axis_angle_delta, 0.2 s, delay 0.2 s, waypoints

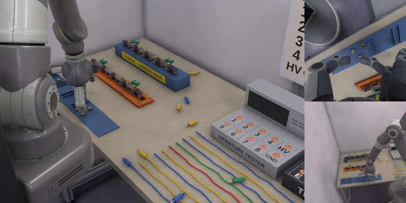R 403 237 851, 6 5 -100, 71 70 8, 23, tips 0 -24 157, 30 123 159, 0 22 160, -30 124 157. Camera -289 -621 1557, 65 52 -55, 61 -79 -3

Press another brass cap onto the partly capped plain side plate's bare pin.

position: -0.7 -0.1 -2.0; rotation: 0.32 0.61 0.72 1.0; gripper: 2.4; thumb: 0.0 0.0 0.0; index: 0.0 0.2 -0.2; middle: 0.0 0.0 0.0; ring: 0.0 0.0 0.1
